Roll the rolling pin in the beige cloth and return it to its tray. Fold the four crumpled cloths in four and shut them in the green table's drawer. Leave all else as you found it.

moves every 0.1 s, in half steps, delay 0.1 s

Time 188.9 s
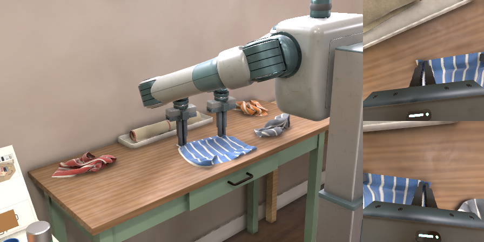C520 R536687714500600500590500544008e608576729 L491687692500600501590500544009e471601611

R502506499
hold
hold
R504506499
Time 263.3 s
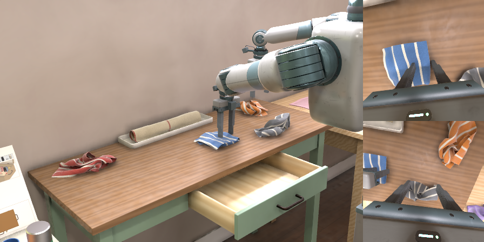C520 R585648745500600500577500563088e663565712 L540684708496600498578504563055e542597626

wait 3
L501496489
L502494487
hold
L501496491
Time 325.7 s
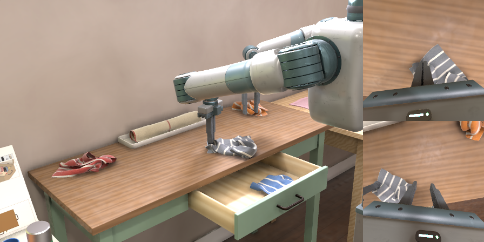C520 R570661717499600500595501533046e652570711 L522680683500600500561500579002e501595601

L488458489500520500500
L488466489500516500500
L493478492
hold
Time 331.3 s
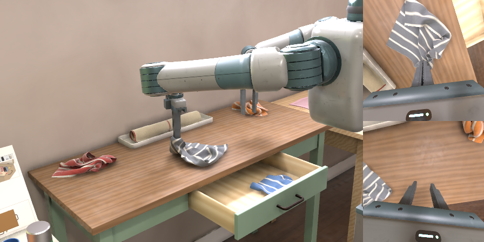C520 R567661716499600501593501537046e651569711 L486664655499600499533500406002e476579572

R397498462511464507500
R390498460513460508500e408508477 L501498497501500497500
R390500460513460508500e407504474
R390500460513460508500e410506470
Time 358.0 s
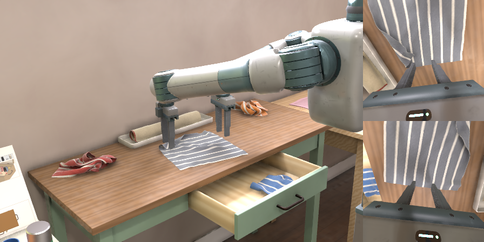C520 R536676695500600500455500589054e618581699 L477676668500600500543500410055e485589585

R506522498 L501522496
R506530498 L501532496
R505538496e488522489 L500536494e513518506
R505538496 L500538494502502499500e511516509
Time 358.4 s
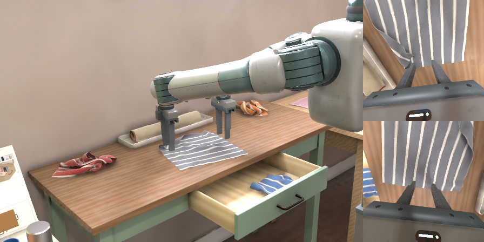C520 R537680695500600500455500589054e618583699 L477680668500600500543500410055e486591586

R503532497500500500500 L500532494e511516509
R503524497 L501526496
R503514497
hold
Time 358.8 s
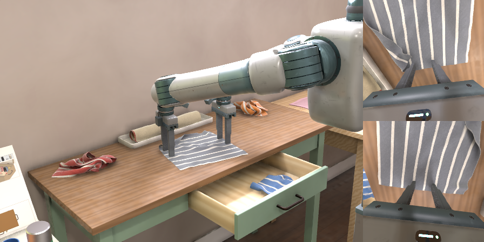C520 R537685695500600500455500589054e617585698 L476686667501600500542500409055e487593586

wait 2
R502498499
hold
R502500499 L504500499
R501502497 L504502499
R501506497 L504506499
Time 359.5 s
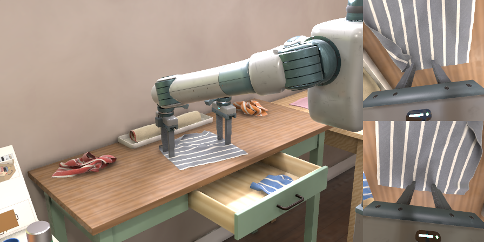C520 R537686695500600500455500589054e617586698 L476686667500600500542500409055e487593586

R501506497 L501506497
R502508499 L501506497
R502508499 L501508497
hold
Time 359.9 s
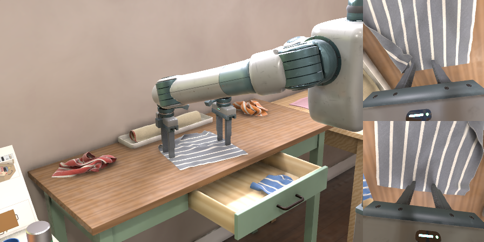C520 R537687694500600500455500589054e616587698 L476687667500600500542500409055e488594586

R502506499
R502506499500500500492 L501506497500500500490
L501506497500500500490
hold
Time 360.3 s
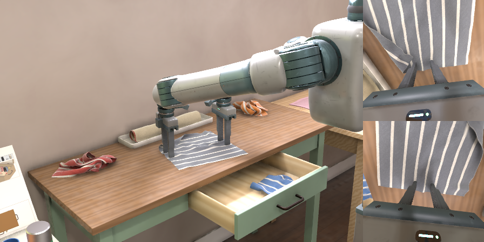C520 R537687694500600500455500589046e616587697 L476687667500600500542500409045e488594586

hold
R502504499500500500492 L501506497500500500493
hold
hold
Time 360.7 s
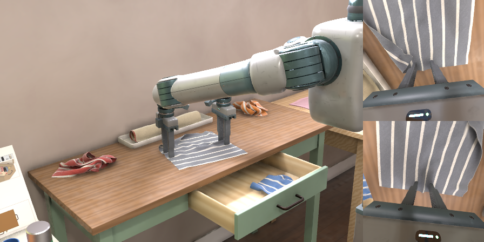C520 R537687694500600500455500589038e616587697 L476687667500600500542500409045e488594586

L501504497500500500504
hold
hold
R502506499500500500492 L501506497500500500492
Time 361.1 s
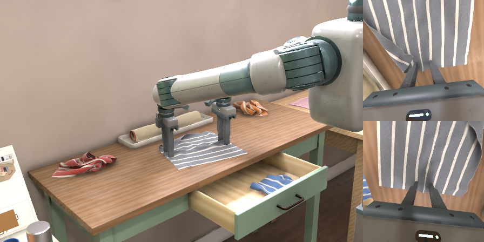C520 R537687694500600500455500589038e616587697 L476687667500600500542500409039e488594586

hold
R504504499
hold
R504504499500500500493 L503506497500500500492
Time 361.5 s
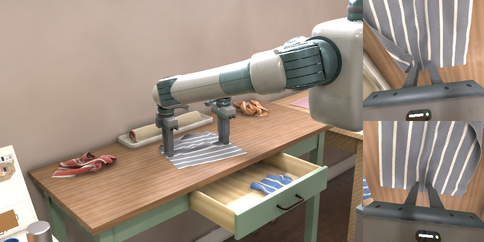C520 R537687695500600500455500589030e616587697 L476687667500600500542500409031e488594586

hold
R502506499 L503504497
hold
R502506499500500500492 L503506497500500500492
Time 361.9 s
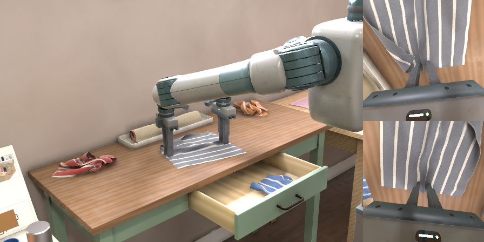C520 R537687695500600500455500589023e616587697 L476687667500600500542500409023e488594586

hold
R504504499
hold
R504506499498500501492 L501506497500500500493
hold
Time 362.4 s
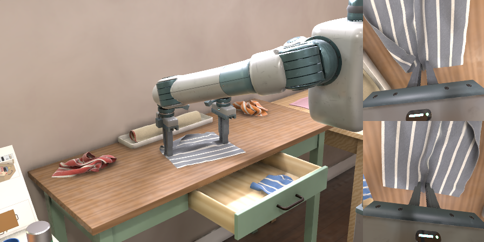C520 R537687694500600500455500589006e616587697 L476687667500600500542500409007e488594586

hold
R502506499500500500500
R502504499500500500495 L503504497500500500495
L503506497
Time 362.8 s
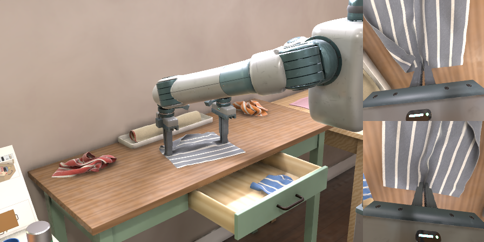C520 R537687695500600500454500589002e616587697 L476687667500600500542500409003e488594586

R504506499 L503506497
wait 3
R504504499
hold
hold
L503504497
hold
hold
R503492501 L504490499
R502476506 L504474501499498498500
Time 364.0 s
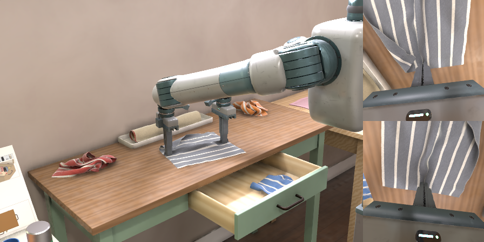C520 R537687695500600500454500589002e616587697 L476687667500600500542501409003e488594586

R502450512500498500500 L506450504499496498500
R499428517500496500500 L506428506500494500500
R499418521 L509418508500492500500
R498418526500494500500 L509416510500492500500
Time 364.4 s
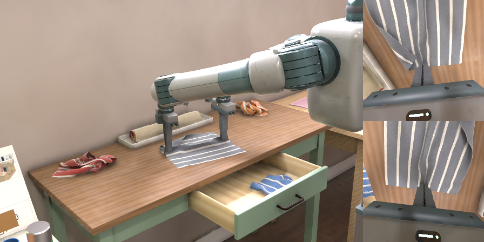C520 R537681696500600500454500589002e617584699 L477681668500600500544500410003e486591586

R495420531503492501500 L508420512500490500500
R493424538505490503500e500456506 L509424514503488501500
R493426542505488503500e497456505 L508424518505486503500e497458511
R492428545505486503500 L508426518506484504500
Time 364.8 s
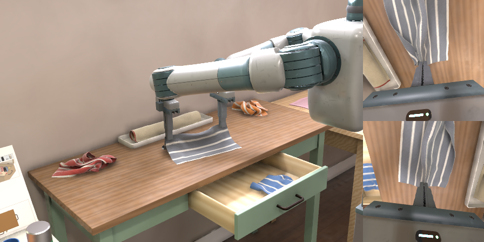C520 R536668701500600501450499587002e619577701 L478668670500600501548501412003e485585586

R489428550506486504500 L507428521506484504500
R486430555508486504500 L509432522505484503500
R486434559508486504500 L508434525505484503500
R485436562508486504500 L508438525505484503500
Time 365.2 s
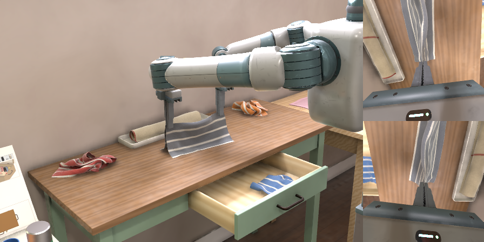C520 R534657709498600503444496583002e619570702 L479657674498600503556504417003e484578586

R485446556506488504500 L505446522506486504500
R489460544505490503500 L506458517
R492474528 L504474511503494503500
hold
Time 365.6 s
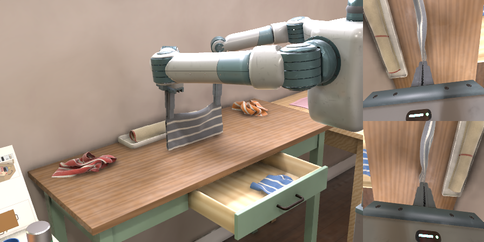C520 R531649719495600506438492578002e618566701 L479649678495600506562507422003e484574588

L502494499
hold
hold
hold
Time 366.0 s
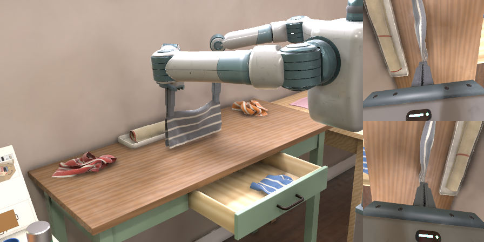C520 R530647720495600507437491578002e617566701 L479647679495600506563508423003e485573589

hold
hold
hold
hold
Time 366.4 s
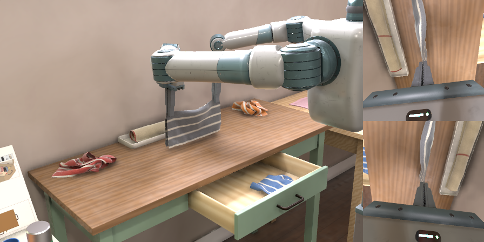C520 R531647720495600507437491578002e617566701 L479647679495600506563508423003e485573589

hold
hold
hold
hold
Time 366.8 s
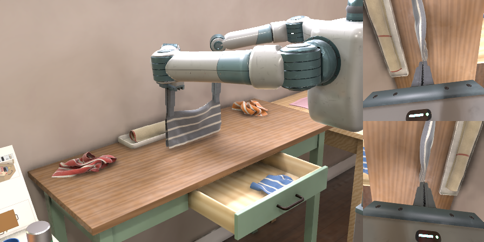C520 R531647720495600507437491578002e617566701 L479647679495600506563508423003e485573589

hold
hold
hold
hold
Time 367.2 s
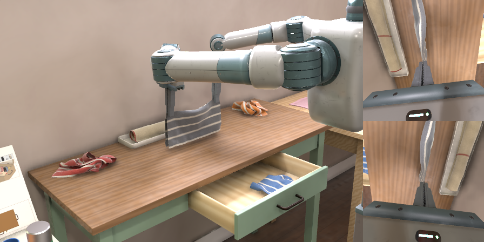C520 R531647720495600507437491578002e617566701 L479647679495600506563508423003e485573589

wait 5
R502510499501500504500 L502510499503500501500
R502524499504500507500 L502524499508500504500
R504542499509498510500e515518506 L501544497511500509500
R505554496515498514500 L501554496516500511500
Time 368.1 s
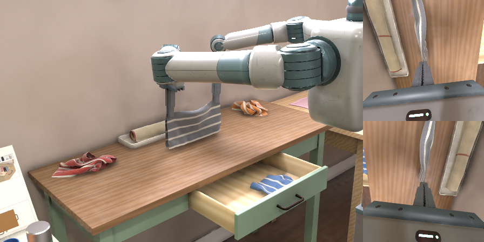C520 R531648721494600508438490578002e618567701 L479648679494600507563509423003e484574588

R508558491521498518500 L504560492523500518500
R512560486526500521500 L508560487528500520500
R518558477529500524500 L517556480531500524500e472536442
R522554472531500525500 L524552471531500524500
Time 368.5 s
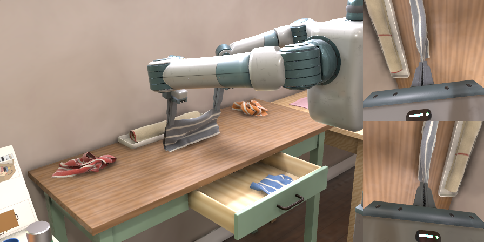C520 R531658720485597518439477575002e624570704 L479658678485597518561523425003e481580582

R527550466531500525500 L529550465531500524500
R529546461530500526500 L532548464531502524500
R529544461529500524500 L532546464531502524500
R529542461528498522500 L532544462528502522500
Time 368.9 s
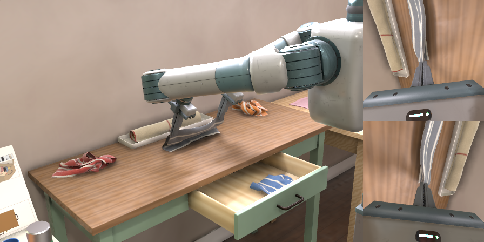C520 R535666716472590534443456570002e632575706 L483666674472590534557544430003e477586571

R529540461528498522500e522558497 L532540462528500522500
R531538460526500523500 L533538460528500520500
R532536458526500523500 L535534459528500520500
R536534457526500521500 L534532457528500520500
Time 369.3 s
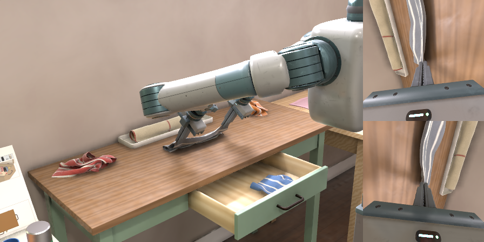C520 R540673709461579547450439561002e637584707 L488674668462580547550561438003e476595563

R536530455525500519500 L538530456525500519500
R537526452523500518500 L538528454523500518500e517560467
R538524450520500517500 L539524451520500517500e515554470
R538522450518500515500 L539520451518500515500
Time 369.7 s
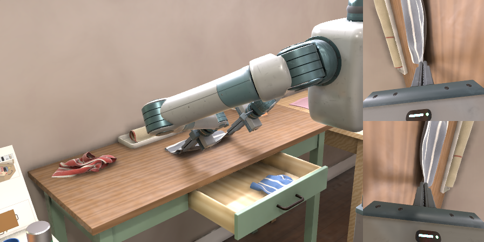C520 R545679703453568557457426552002e641595705 L494679661454568557543573447003e478606556

R534516455514500512500 L536516457514500512500
R529512465511500509500e504536486 L531510465511500509500
R518506477 L518506477
R509502489503500503500
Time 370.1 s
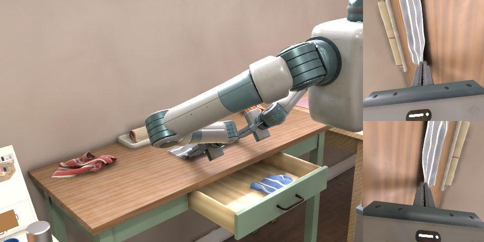C520 R551682695449559562463419546002e643604702 L500682654450559563537581454003e481613552

hold
hold
L502498499501500502500
hold
hold
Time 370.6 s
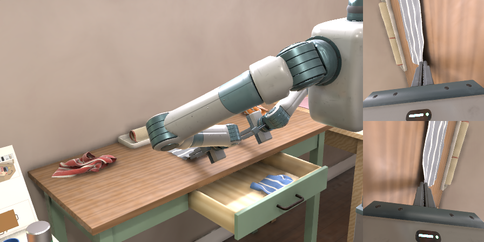C520 R552683694448558563464418545002e643605702 L500683652449558564536582455003e481615551

hold
hold
hold
L500496500
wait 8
R501498497502500499510 L501498497500500500510
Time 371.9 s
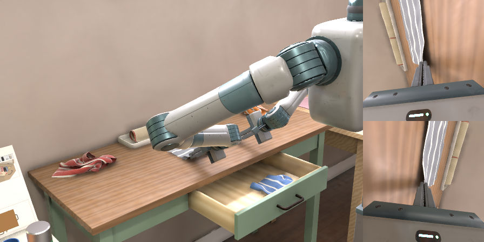C520 R552683694448558563464418545002e643605702 L500682653449557564536582455003e481615551

R501496497500500500518 L503496497500500500517
R503496495 L505496496
R504494494 L506494494
R510490491 L508490491
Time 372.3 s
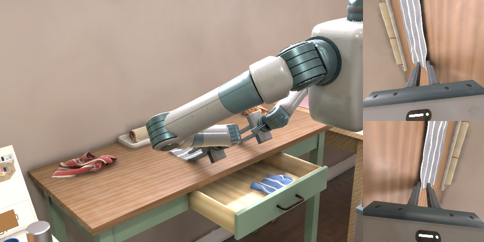C520 R552682694448558563464418545020e643605702 L501682652449558564536582455020e481615551

R512486486501500502504 L512486486500500500505
R518480479 L517480480
R523474474 L522474472
R529468465 L527468466
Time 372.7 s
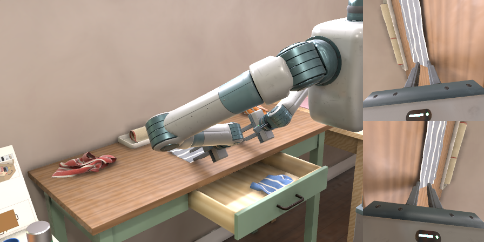C520 R554680692448557563464418545024e644605702 L503680650449558564536582455025e481615550

R530466463e501492504 L530466463
R524474471e499494503 L524474471
L515484482
hold
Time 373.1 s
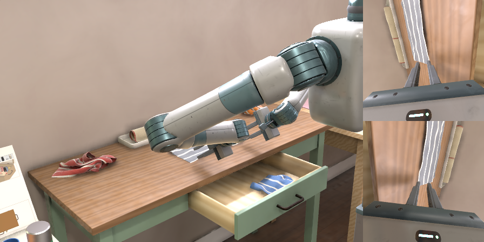C520 R558676686447557563464418545024e645604702 L507676645449558564536582455025e480614548

hold
hold
R500492500496500495504 L500494500494500496504
R500488500488500489508 L500488500489500491508e490472514
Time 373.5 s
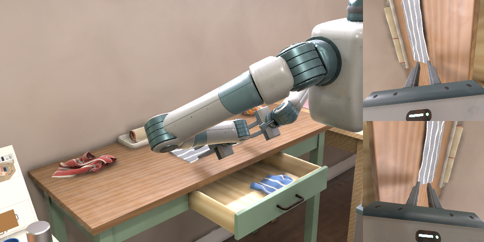C520 R558675686448557563464418545024e645604702 L507675645449558564536582455025e480614548

R497482503479500482500 L497480503480498483500e482454521
R497480505471500476504 L497480505472498478504e479444526
R494478506468500473500 L496480508469500475500e478436528
R494480506465500471505 L496482508466500473505
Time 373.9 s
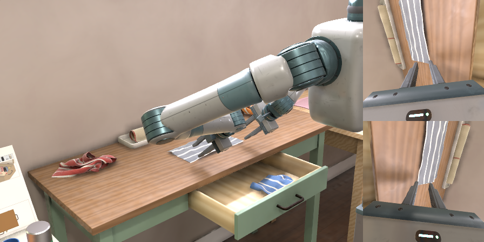C520 R558673687454569556456428553036e645598705 L506673645454569556543573447037e478609550

R494486506465500471500 L494486508465500471500
R494490506465500471503 L494490508463500472500
R492496509465500471500 L493494511463500472500
R491500511463500472500 L493500511465500471500
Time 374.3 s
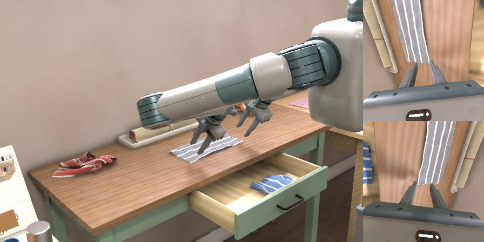C520 R556671689467585542446447565044e644587707 L505671647466584541553554434042e475599554

R488504514463500472500 L488506514465498471500
R487510517463500472500 L485510520465498471503
R483516518463500472500 L484516522463500472500
R485522518463502472500 L484520522465500471500
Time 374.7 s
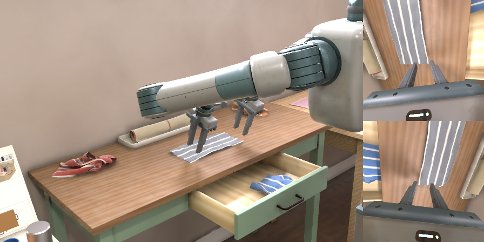C520 R554673691482595524439470573044e641581708 L503673650480595523560531426045e475593560

R490526514467502475500e451502486 L490526516468500473500
R494530506470500478500 L494530508471500476500
R498536501480500485500 L501538504480500483500
R501544497 L502544499
